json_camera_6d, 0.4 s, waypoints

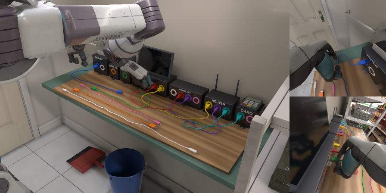R -1 -50 1410, 25 71 66, 73 31 -61, 5, tips 24 39 133, 27 72 136, 9 56 78. L -375 -184 1536, 14 70 70, 84 28 -45, 13, tips 24 -35 133, 26 -82 135, 9 -54 93. Base. Camera 730, 0 -86 -51
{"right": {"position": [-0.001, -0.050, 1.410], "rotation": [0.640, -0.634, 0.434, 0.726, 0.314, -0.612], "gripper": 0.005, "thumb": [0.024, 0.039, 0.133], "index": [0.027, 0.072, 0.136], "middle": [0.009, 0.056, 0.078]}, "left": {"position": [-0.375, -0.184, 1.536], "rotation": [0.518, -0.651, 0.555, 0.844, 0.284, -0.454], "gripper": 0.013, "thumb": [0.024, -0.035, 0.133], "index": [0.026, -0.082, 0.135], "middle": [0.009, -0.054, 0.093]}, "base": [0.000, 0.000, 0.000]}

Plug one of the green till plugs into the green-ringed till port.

{"right": {"position": [0.001, -0.050, 1.412], "rotation": [0.645, -0.634, 0.427, 0.720, 0.315, -0.619], "gripper": 0.000, "thumb": [0.025, 0.048, 0.129], "index": [0.028, 0.061, 0.130], "middle": [0.009, 0.056, 0.078]}, "left": {"position": [-0.375, -0.183, 1.536], "rotation": [0.518, -0.651, 0.555, 0.844, 0.284, -0.454], "gripper": 0.013, "thumb": [0.024, -0.034, 0.133], "index": [0.026, -0.082, 0.136], "middle": [0.009, -0.054, 0.093]}, "base": [0.000, 0.000, 0.000]}
